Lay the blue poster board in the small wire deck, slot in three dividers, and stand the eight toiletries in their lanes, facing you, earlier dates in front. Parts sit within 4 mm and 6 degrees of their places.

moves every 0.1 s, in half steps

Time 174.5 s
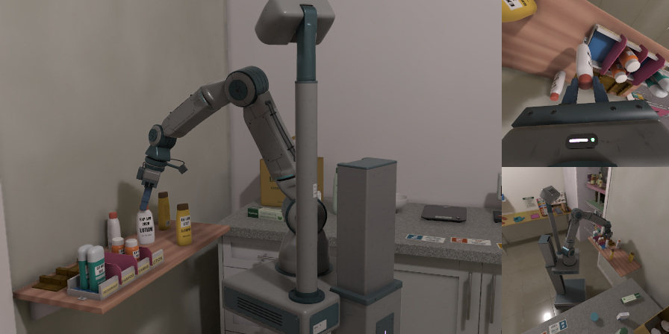C510 R414600650469595496515500401027e499506608

R503500482500462500500
R503500482499462498500
R504500484499462498500
R503500482500462500500
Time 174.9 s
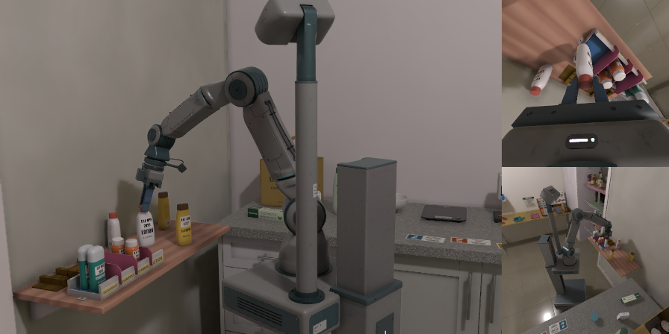C510 R414600646472595487543500409027e498506611

R504500484500464500500
R506500483500464500500
R506502483500462500500
R503502482500464500500
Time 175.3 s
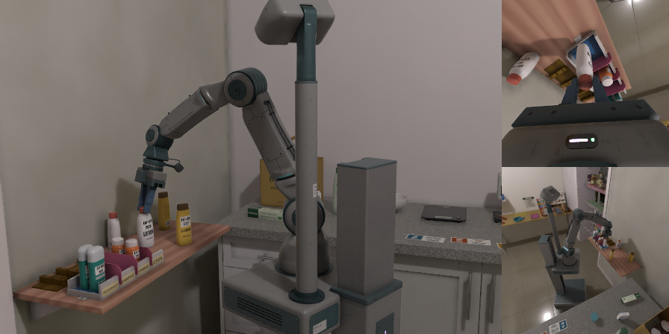C510 R415601642477595480566500425027e498507613

R505500481500466500500
R505500481500472500500
R505500481500476500500
R505502481500484500500
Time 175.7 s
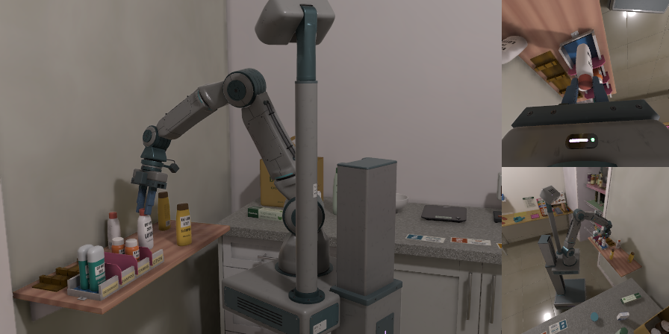C510 R416601637481595476580501440027e497507613

R505502481499490498500
hold
R501498497500498500500
hold
hold
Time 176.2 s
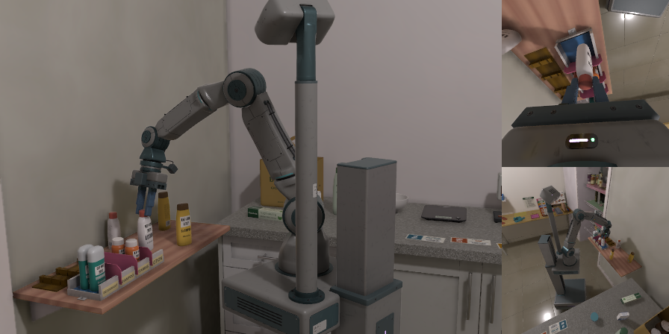C510 R416602635483595475582500443027e497507613

R501512502498500501500
R501524502
R500530500498500501500e486506497
R502530499
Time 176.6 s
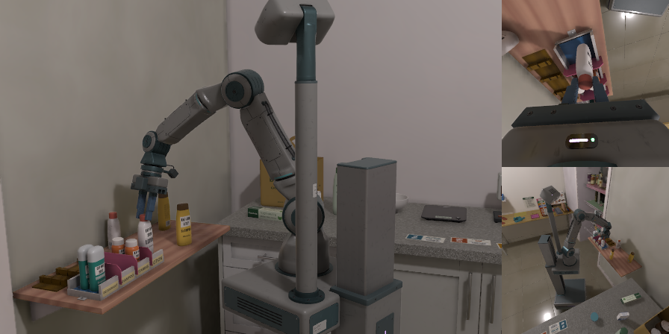C510 R416606636482595474582500443027e495508613

R502524499
R501514502
R501506502
R500502500500500500510
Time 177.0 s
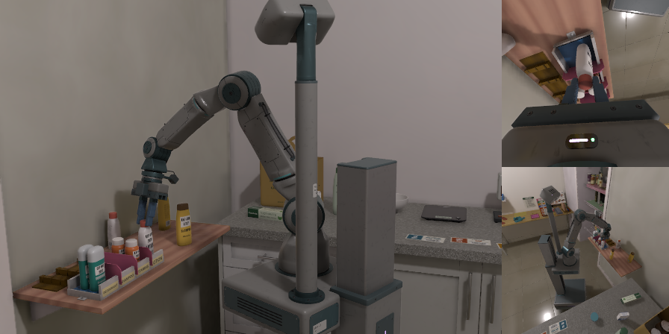C510 R417610636482595474582500443027e494509613

hold
hold
hold
R502500499
hold
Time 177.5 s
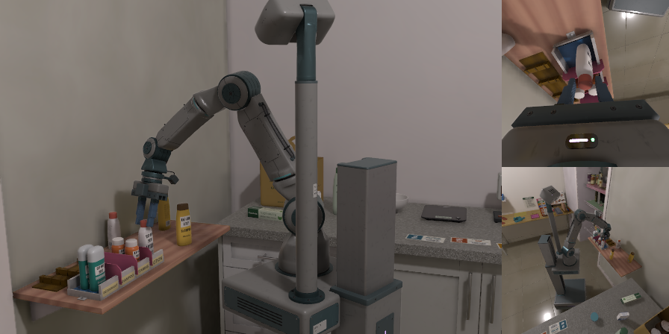C510 R417610635482595474582500443037e493509613

hold
hold
R501484502
R501466506
R497452518501506502500
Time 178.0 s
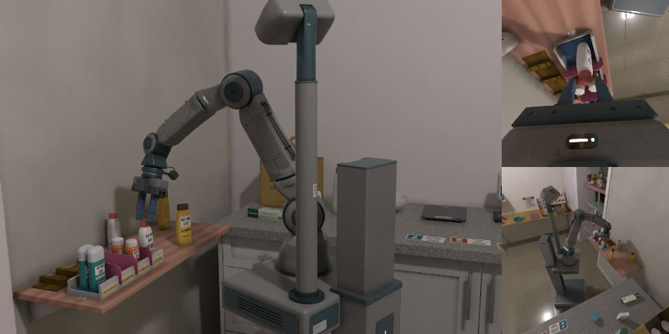C510 R417605636482595474582500443037e495508613

R488446531501512502500
R469454546499522503500
R456468559499532505504
R447488567499536505500
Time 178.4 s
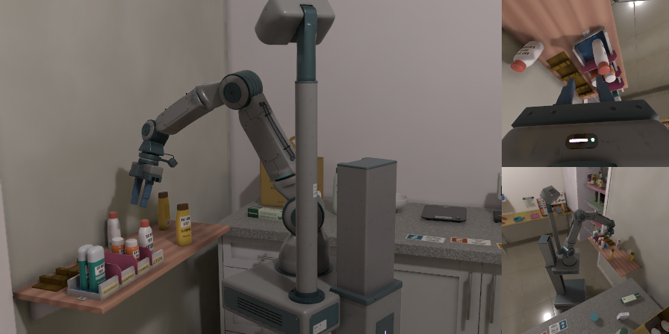C510 R409596647474594478569502428041e495508615

R443500569497538507500
R439510569495538508500e450530518
R438516568496538509500
R439522562496536509500
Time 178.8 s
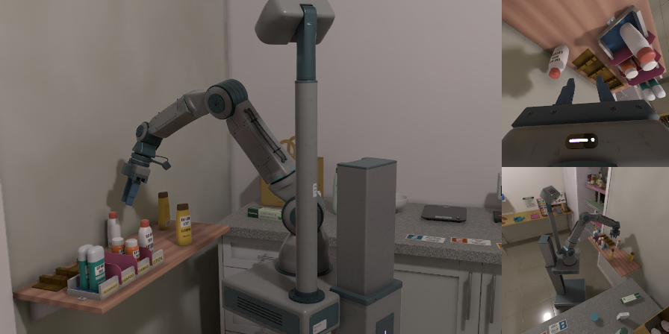C510 R396599662464592484546502411041e484515620

R443522560495534508500
R449520554495528508500
R455518546495522508500
R468514533499514505500
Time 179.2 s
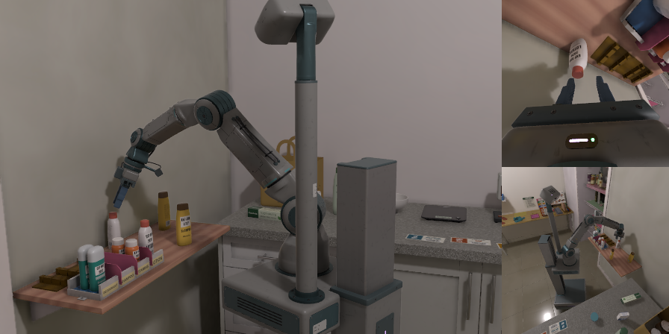C510 R386604673457589488528500404041e476523626

R479510524499506503500
R489504513
hold
hold
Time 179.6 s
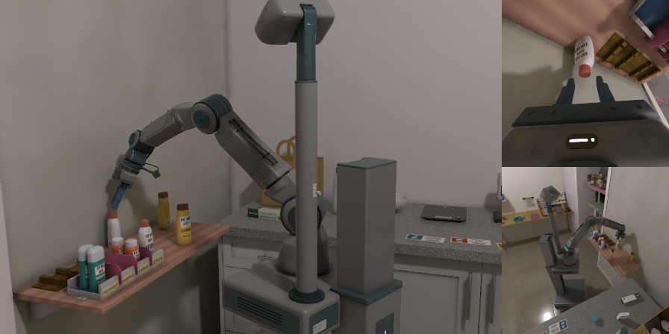C510 R384605676456589488527500404041e473525628

hold
R496510498
R492522498
R490530499
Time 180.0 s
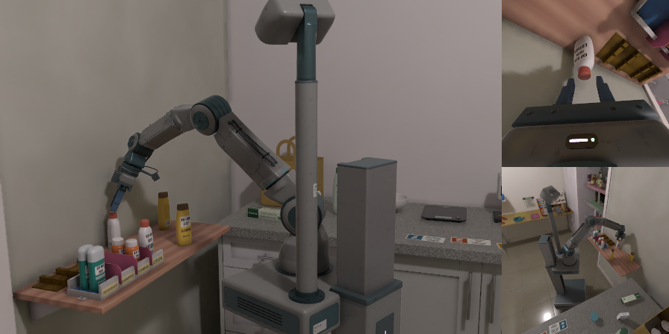C510 R382608675456589488527500404041e473526628

R490532499e483516499
R492530498
R493522497
hold
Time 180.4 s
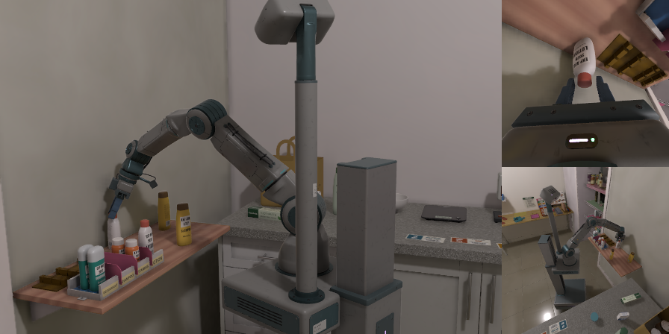C510 R381613675456589488527500404041e470529628

R503502501
R502500499500500500478
hold
hold
